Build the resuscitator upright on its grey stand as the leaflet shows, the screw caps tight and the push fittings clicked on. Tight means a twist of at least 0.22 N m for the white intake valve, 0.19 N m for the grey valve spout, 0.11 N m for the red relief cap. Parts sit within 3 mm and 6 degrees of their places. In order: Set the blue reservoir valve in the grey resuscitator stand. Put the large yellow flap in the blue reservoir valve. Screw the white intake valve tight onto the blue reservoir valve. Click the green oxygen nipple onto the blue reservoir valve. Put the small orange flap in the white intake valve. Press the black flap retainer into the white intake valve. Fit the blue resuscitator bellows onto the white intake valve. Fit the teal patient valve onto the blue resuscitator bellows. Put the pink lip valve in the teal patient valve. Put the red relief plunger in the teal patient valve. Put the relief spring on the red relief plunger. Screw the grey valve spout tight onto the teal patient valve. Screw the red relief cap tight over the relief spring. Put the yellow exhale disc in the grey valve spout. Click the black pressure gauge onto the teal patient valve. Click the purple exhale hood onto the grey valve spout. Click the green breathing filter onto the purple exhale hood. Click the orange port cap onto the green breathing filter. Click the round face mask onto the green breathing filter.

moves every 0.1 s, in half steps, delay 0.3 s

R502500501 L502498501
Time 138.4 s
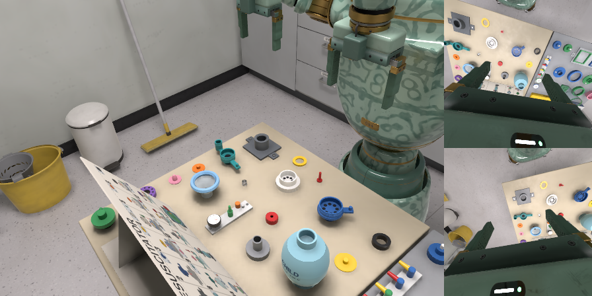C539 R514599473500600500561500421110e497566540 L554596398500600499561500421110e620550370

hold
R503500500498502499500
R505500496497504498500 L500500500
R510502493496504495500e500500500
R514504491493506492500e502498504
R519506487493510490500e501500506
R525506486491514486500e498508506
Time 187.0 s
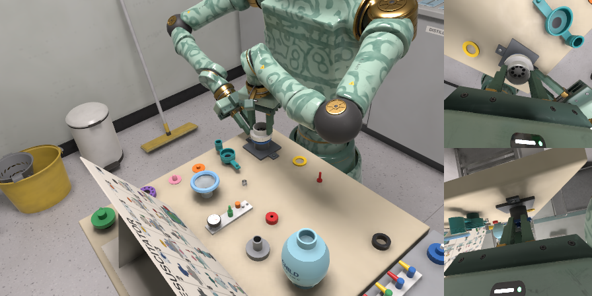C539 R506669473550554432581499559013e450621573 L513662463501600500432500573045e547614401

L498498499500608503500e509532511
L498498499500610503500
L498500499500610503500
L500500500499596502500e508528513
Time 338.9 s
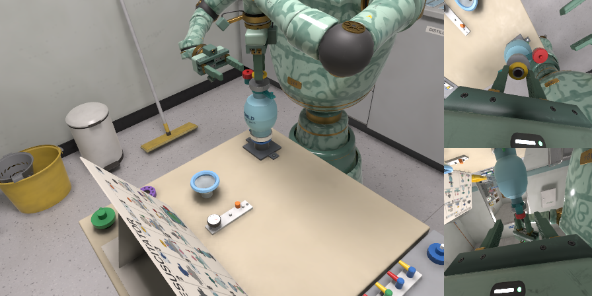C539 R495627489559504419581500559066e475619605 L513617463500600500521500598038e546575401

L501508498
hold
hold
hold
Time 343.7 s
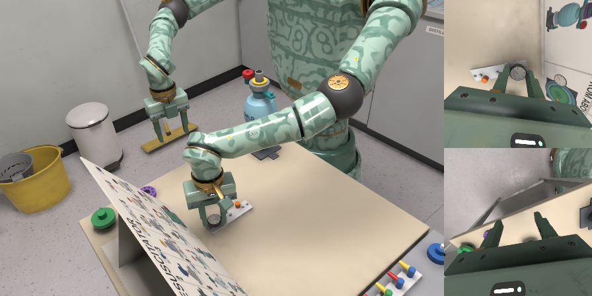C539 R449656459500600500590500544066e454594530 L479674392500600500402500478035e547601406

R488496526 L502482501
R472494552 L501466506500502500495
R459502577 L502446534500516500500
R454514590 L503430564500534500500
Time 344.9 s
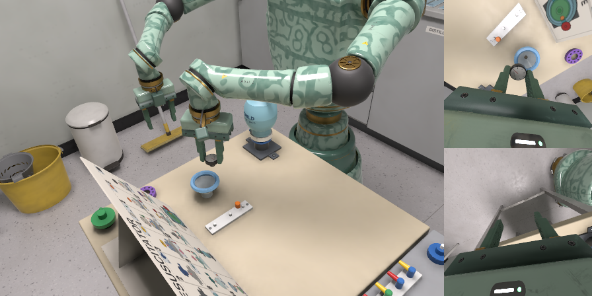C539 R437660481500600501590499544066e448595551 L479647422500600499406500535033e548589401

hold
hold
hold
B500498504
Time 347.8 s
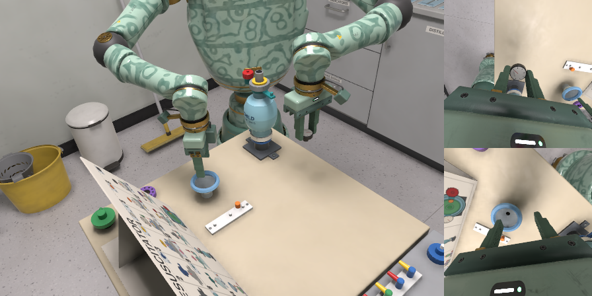C539 R473660427500600501508499600066e419595469 L542645435500600500418500442033e597588483

B498481535
B498485526
B499490518
B500495509
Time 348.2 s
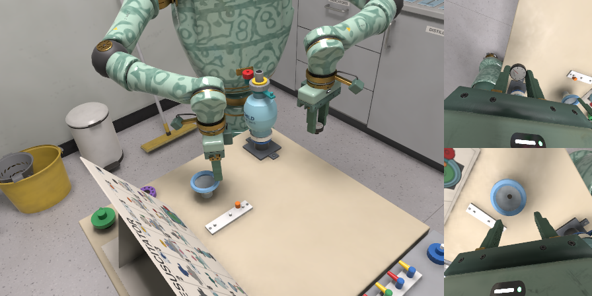C539 R482660423499600501494499600066e421595459 L548646441500600500427500432033e596588496

hold
hold
hold
R474492501498512499500 L484478508500508500500
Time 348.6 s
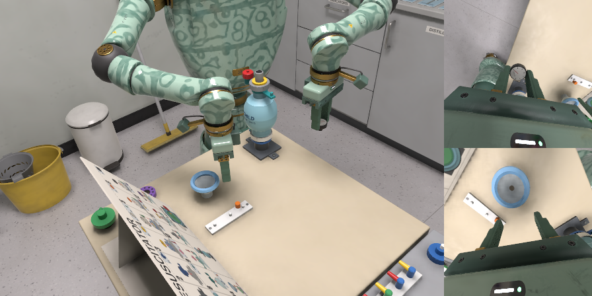C539 R484660422499600501489499599066e422595456 L550645443500600500430500428033e596588499

R446488500498528499500 L468454514499518502500
R410488501500544500500 L450426521500530500500
R389490503500554500500 L438410527500538500500
R379492503501560498500 L432404529500540500500
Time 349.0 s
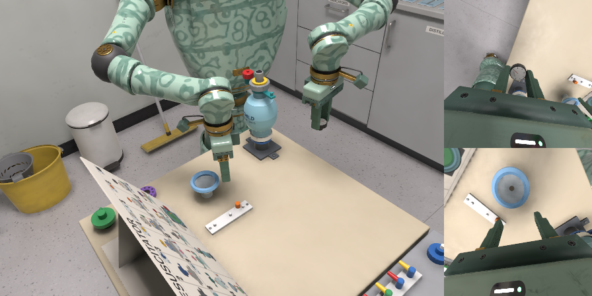C539 R479659422500600500499500600066e417594457 L547641444500600500426500433033e595586498

R376492501501562498500 L430406531500542500500
R376492501502562501500 L425424532501544498500
R382500503502558501500 L424450533503546500500
R404532502502548501500 L436484527502538501500
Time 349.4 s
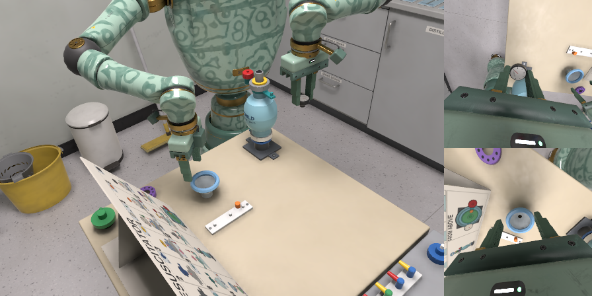C539 R457657422501600500536500593066e397590465 L535624449500600499411500454033e590574494

R436566500500532500500 L457510518500526500500
R463570500500520500500 L480514507500514500500
R478552499500510500500
R492528501
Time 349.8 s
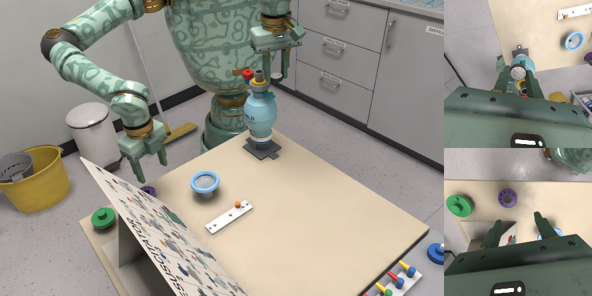C539 R435661423500600500569500573066e386590473 L520616455500600500402500482033e582571490

L500500503
R500500500499500502500 L500500503
R500498500
hold
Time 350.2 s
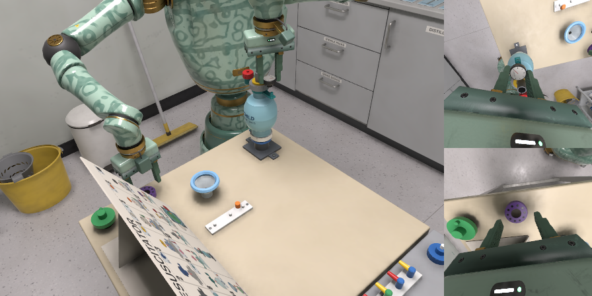C539 R430671423500600500574500568066e386593474 L519617455500600500401500486033e581572490

L500500500500500500490
L506504492
L511510485499498502500
L508510489
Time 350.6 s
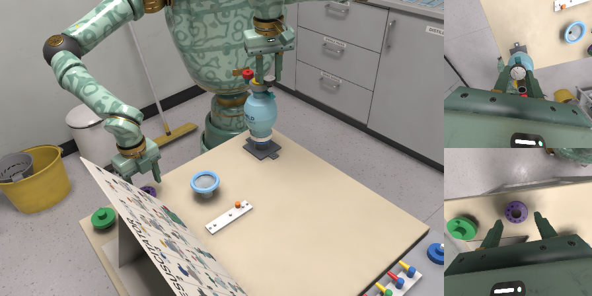C539 R430671422500600500574500568066e386593474 L519617455500600500401500486033e581572490

L504508495
L500508500
L499510502
L499512502
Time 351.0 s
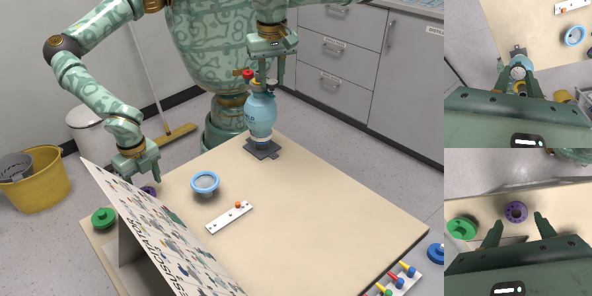C539 R430671422500600500574500568066e386593474 L520619453500600500401500485032e582574490

L499512502
L500512500
L502510501
L502510501
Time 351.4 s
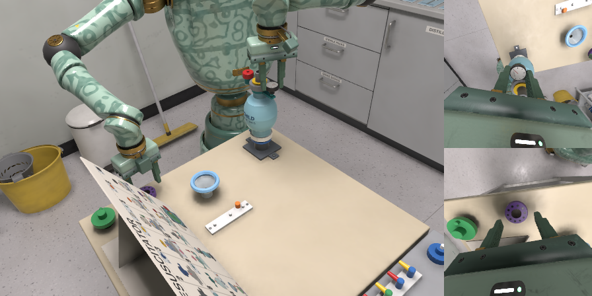C539 R430671422500600500574500568066e386593474 L520622453500600500401500485032e582576490

L500512503
hold
hold
L499520502
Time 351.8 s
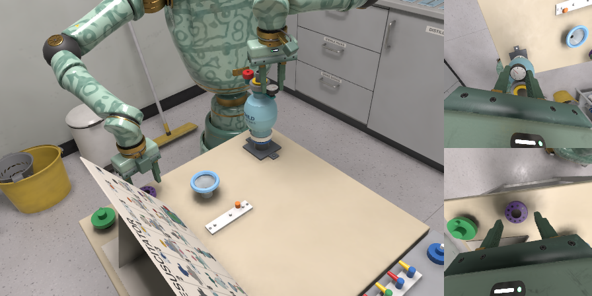C539 R430671423500600500574500568066e386593474 L520623453500600499401500485032e582577490

L499528502
L500530503
L499526504
L499514504
L498502506
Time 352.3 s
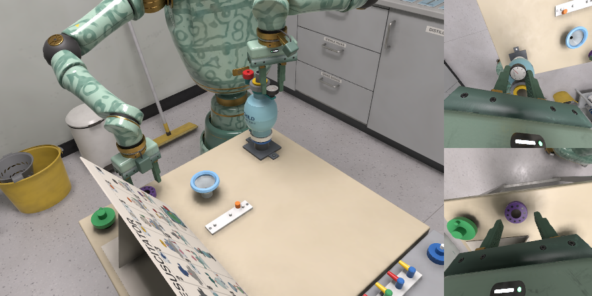C539 R430671423500600500574500568066e386593474 L520623452500600498401500485032e582577490

L499492504
L499486504
L500486503502500501500
hold
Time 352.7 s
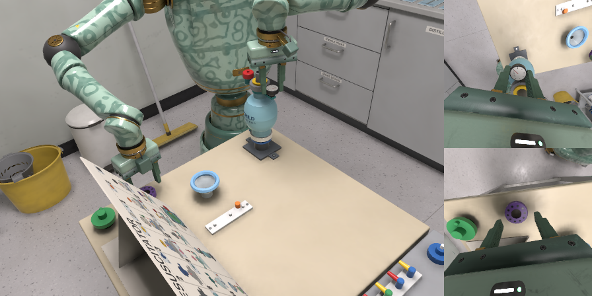C539 R430671422500600500574500568066e386593474 L520623453500600499401500485032e582577490

hold
hold
R494502505 L499502502
R488506506 L499508502
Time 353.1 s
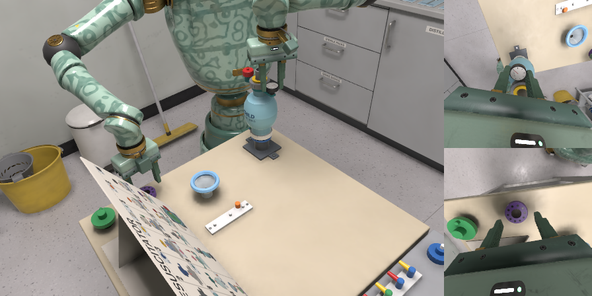C539 R430671422500600500574500568066e386593474 L520622453500600500401500485032e582576490

R489510505 L499508502
R496514502 L500504500
R502520501
R502524501
R500516500 L500500503
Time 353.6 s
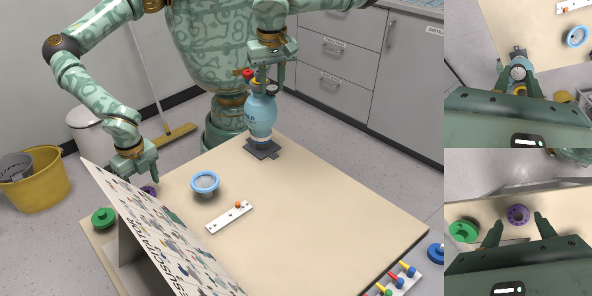C539 R428673423500600500574500568066e385593475 L520623453500600500401500485032e582577490

R500508500500500500460 L500500503500500500510
R500502500500500500460 L500500503500500500509
R500500500500500500460
R500500500500500500490 L500500500
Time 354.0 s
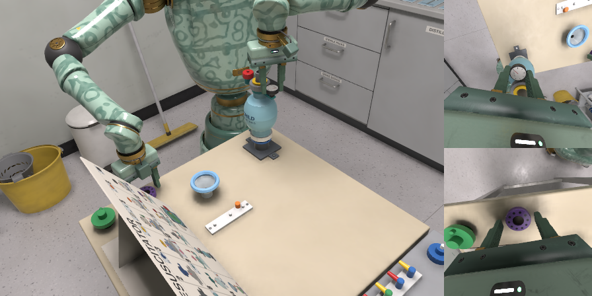C539 R429677423500600500574500568061e386595475 L520623453500600500401500485042e582577490

R500498500500500500490
R500492503500500500490 L500494500
R505480504 L499486502
R526456512 L500476503
R552432523 L508468503
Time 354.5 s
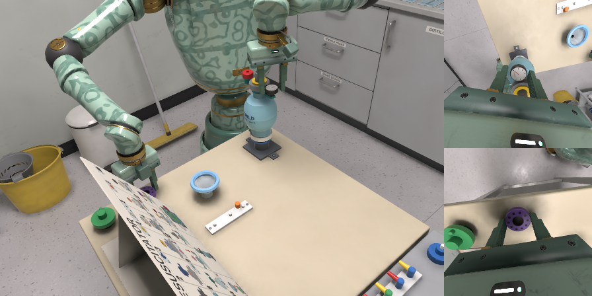C539 R429677423500600500574500568051e386595475 L520623453500600500401500485041e582577490

R571420532 L538460505
R580418536 L572462510
R588418539e527468470 L589496513
R592420540 L592538513
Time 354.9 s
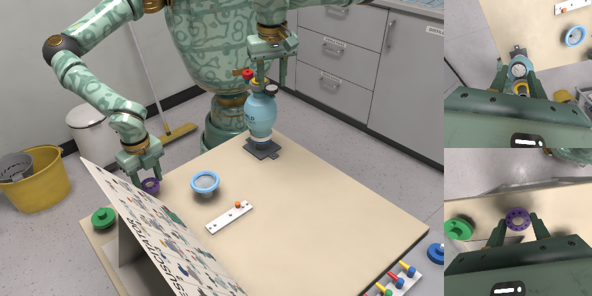C539 R438664427500600499574500568051e386591473 L523617453500600500401500485041e584572491

R591422539 L581576512e561570539
R589424540 L572594510
R589422540 L569604508
R588420539 L567602509
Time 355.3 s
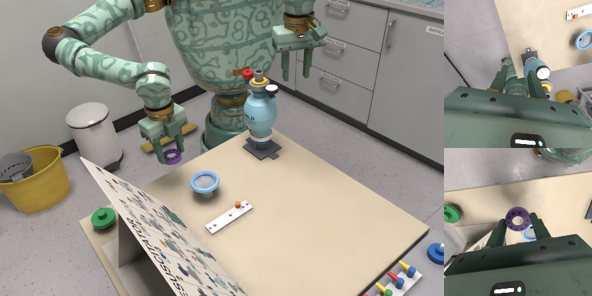C539 R455649434500600499574501567051e393584467 L540620456499600500401499485041e599578499

R586420538 L565598510
R586420538 L559590508
R586418538 L545570506
R585418537 L531546505
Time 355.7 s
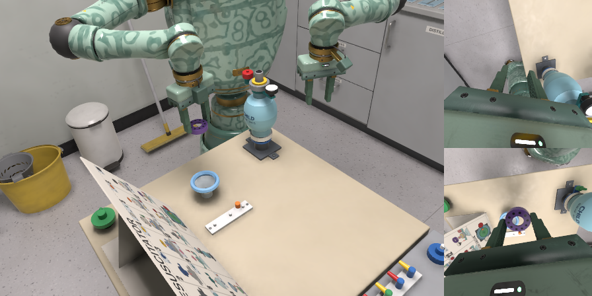C539 R474632442500600499574500567051e406575458 L555642458500600500401500485041e607595509

R583420536502500501500 L515522503
R585426537
R589452540
R589482540
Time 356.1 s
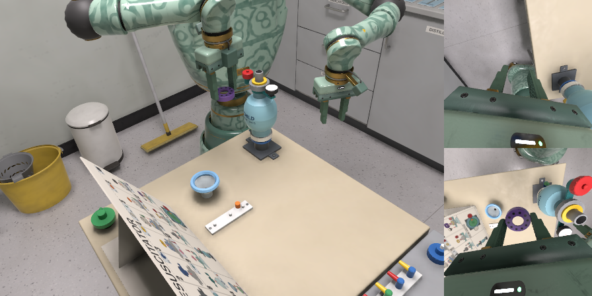C539 R493615449500600500574500567051e423561454 L563656459500600501401500485041e609602515

R572506530e570504499
R549516521500502497500
R522514511
R505506504
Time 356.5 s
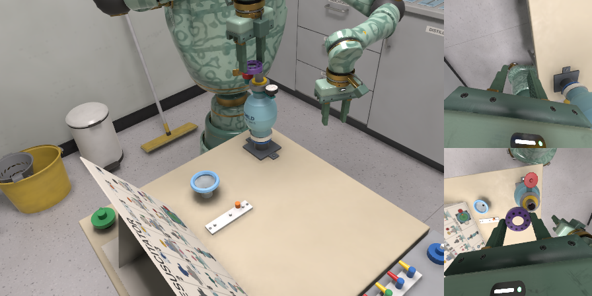C539 R512607457499600500574501567051e442555454 L564656459500600500401500485041e609602515

hold
hold
R487502511
R477504521
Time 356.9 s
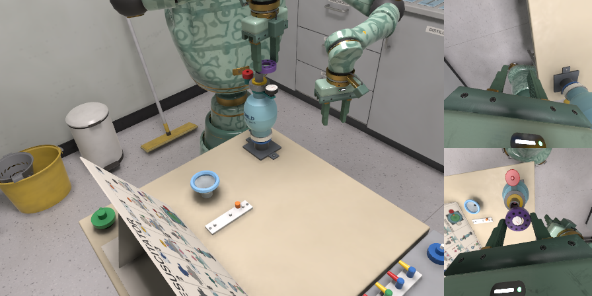C539 R516609459500600500575500567051e444556454 L563656459500600500401500485041e609602515

R476506520
R482508514
R491510509 L500500500
R496508505
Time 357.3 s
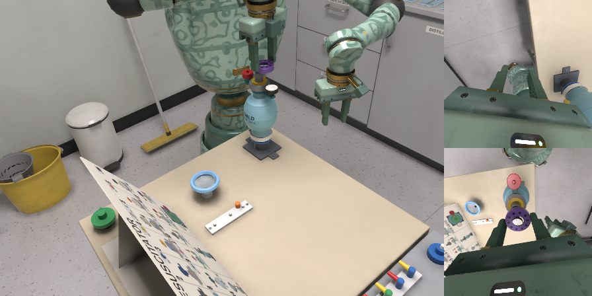C539 R513610462501600500575500567051e441556454 L564656459500600500401500485041e609602515

R499508502
R500510500
R500514500
R499516502
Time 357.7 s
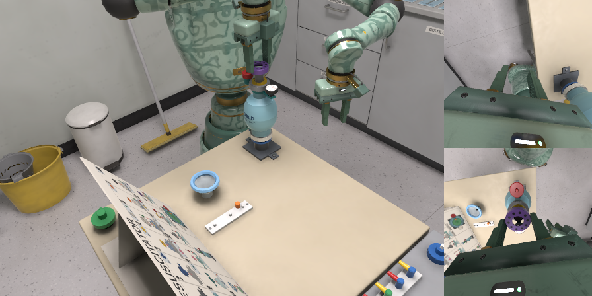C539 R512612463500600500575500567051e440557454 L564656459500600500401500485041e609602515

R499518502
R500518500
R500518500
R500516500
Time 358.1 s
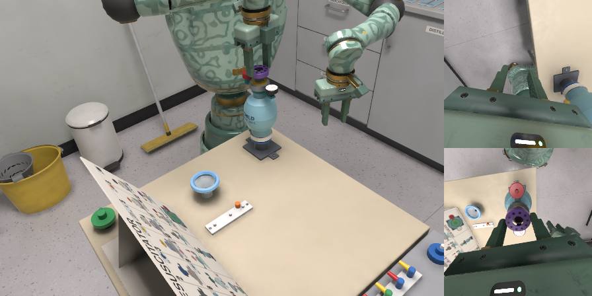C539 R512615463500600500575500567051e440559453 L564656459500600500401500485041e609602515

R499512502
R499508502
R499508502
R500512500
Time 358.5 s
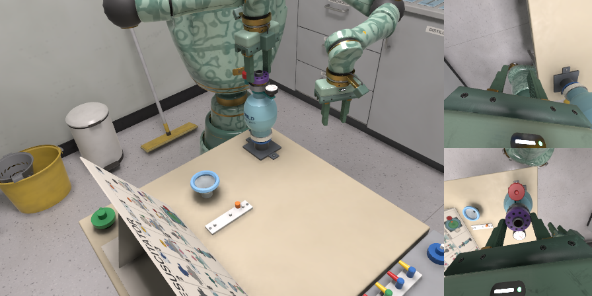C539 R512619463500600500575500567051e440562453 L564656459500600500401500485041e609602515

R500514500
R500514500
hold
hold
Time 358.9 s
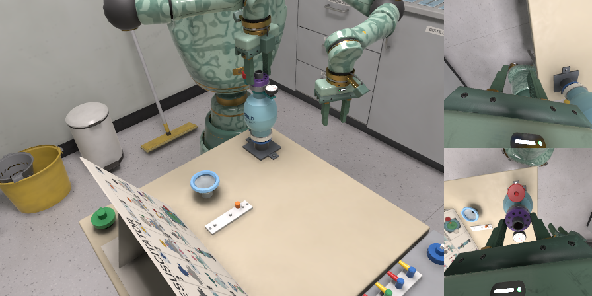C539 R512620463500600500575500567051e440562453 L563656459500600500401500485041e609602515

R498520499
R497526500
R497530500
R498526499
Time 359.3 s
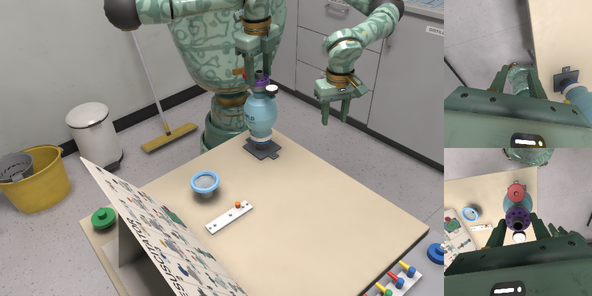C539 R512620463501600500575500567051e440563453 L563656459500600500401500485041e609602515

R498510499e504512498
R497496500
R497486500
R499480502
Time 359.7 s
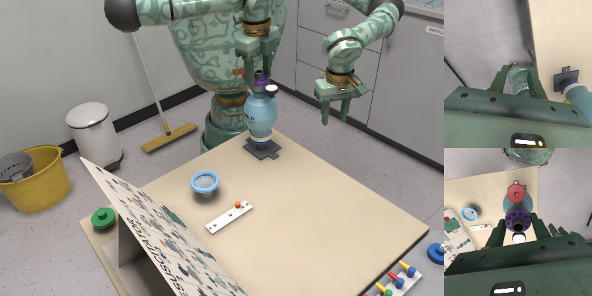C539 R512621463501600500574500567051e440564452 L563656459500600500401500485041e609602515

R500484503
hold
R500496500
hold
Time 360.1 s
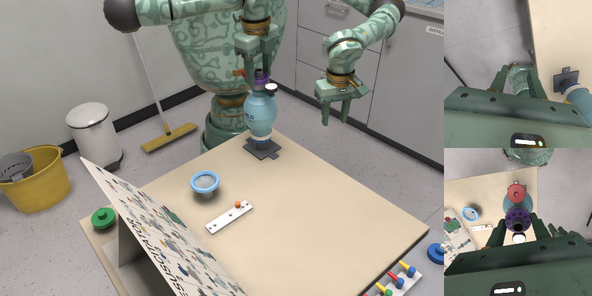C539 R512619463501600500575500567050e440562453 L564656459500600500401500485041e609602515

hold
hold
hold
R499508502499494502500
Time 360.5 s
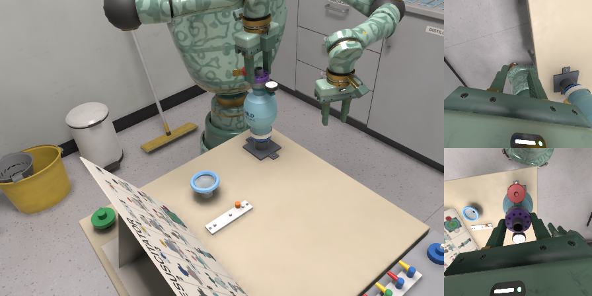C539 R512619463501600500575500567050e440562453 L564656459500600500401500485041e609602515

R499516502499488502500
R499512502500490500500
R500504500500496500510
R499500502500500500508
hold
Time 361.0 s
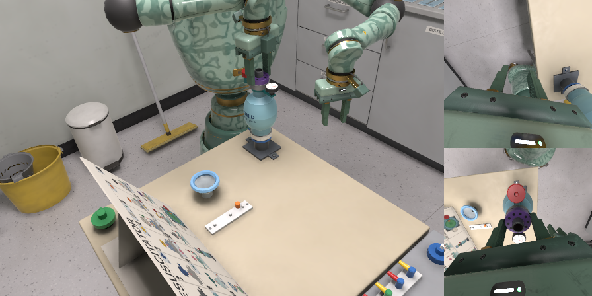C539 R512621463500600500571500571050e440564452 L564656459500600500401500485041e609602515

hold
hold
hold
R500496500
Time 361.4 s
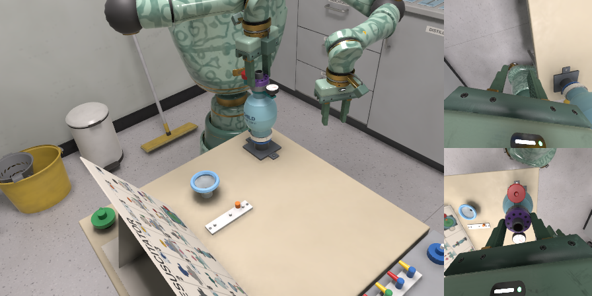C539 R512621463501600500571500571056e440564452 L564656459500600500401500485041e609602515

R500482500
R496462499
R477440488
R453428473499502502476
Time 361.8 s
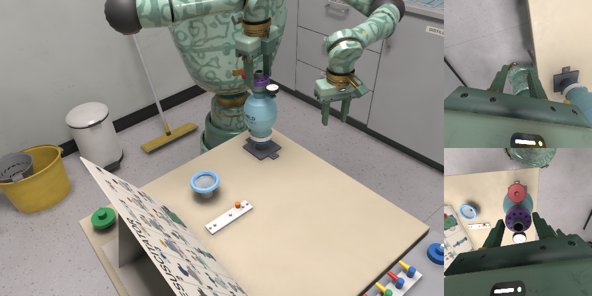C539 R512620463500600500571500571058e440563453 L564656459500600500401500485041e609602515

R426452456500504500500
R404488442500506500500e407510509
R392512434502506501500e397532512
R391520433502506501500e400536519
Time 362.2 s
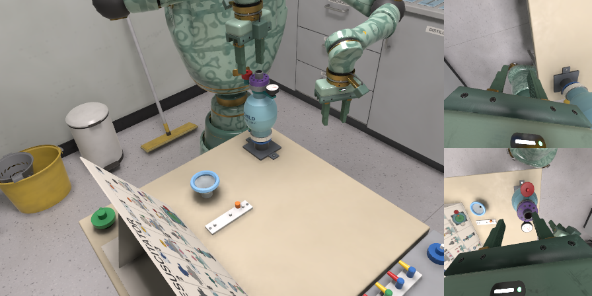C539 R500607456501600500572500569034e430556454 L564656459500600500401500485041e609602515

R394522435499506502500e411532524
R392524434499506502500e414534529
R392522434499506502500
R394522435499506502500
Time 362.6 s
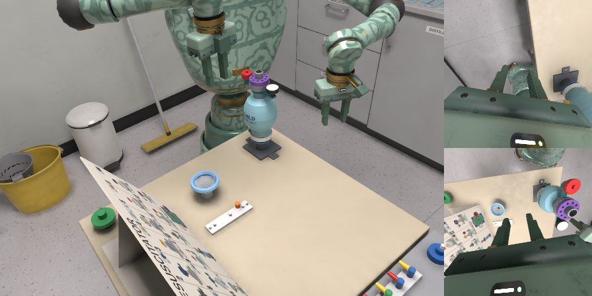C539 R479611444501600500575499567034e409563458 L563656459500600500401500485041e609602515

R394522435499506502500
R392524434500506500500
R395524433500506500500
R393522432499506502500
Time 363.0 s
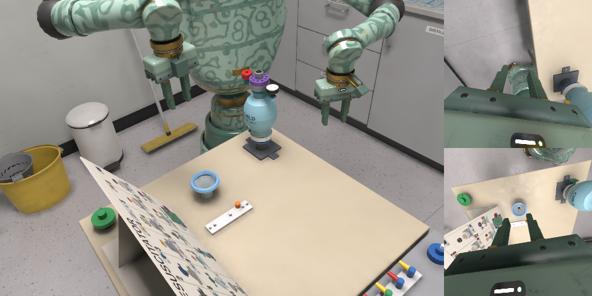C539 R453617428500600500578499563034e394569465 L563656459500600500401500485041e609602515

R394522435499506502500
R394522435497506500500
R393522432497508500500
R397528435
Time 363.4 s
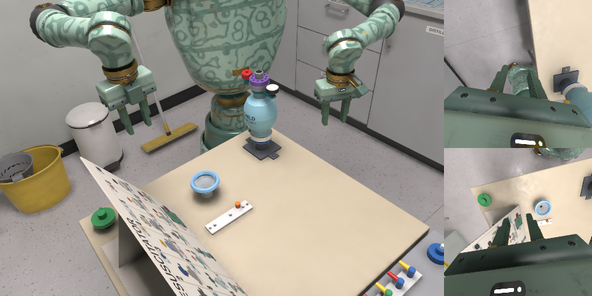C539 R433621416500600501580499560034e387573470 L563656459500600500401500485041e609602515

R417554447499504502500
R444584464499504502500
R471608479
R487622488
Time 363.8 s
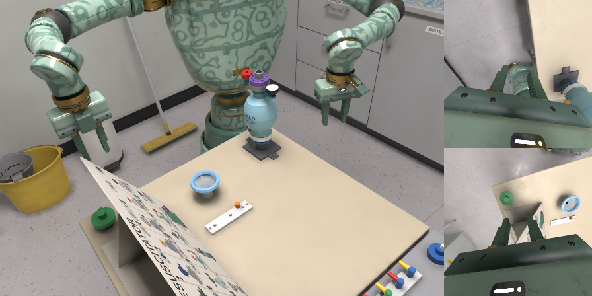C539 R412628403501600501582499557034e388577470 L563656459500600500401500485041e609602515

R495628494497502500500
R496620495
R497576498
hold
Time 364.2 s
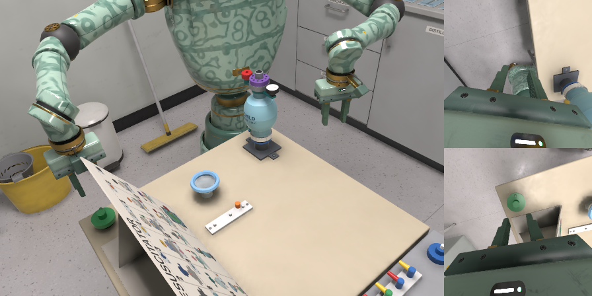C539 R407656400500600501583499555034e391587469 L563656459500600500401500485041e609602515

R504502501
hold
hold
hold
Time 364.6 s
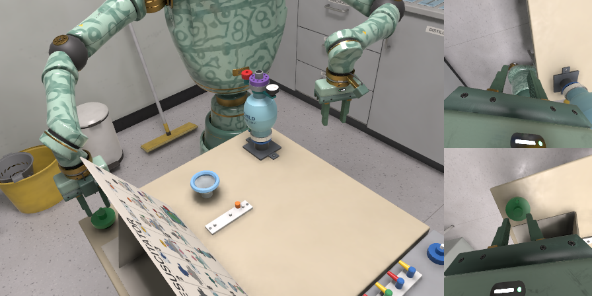C539 R406663400500600500583500555034e393591468 L563656459500600500401500485041e609602515

R503500500
hold
hold
R502498501
hold
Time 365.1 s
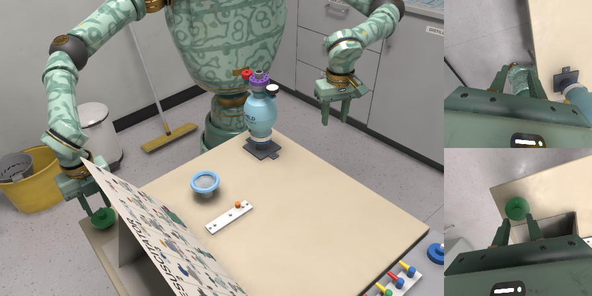C539 R407663399500600500583500555034e393592468 L563656459500600500401500485041e609602515

hold
R495502506
R492506511
R493510510
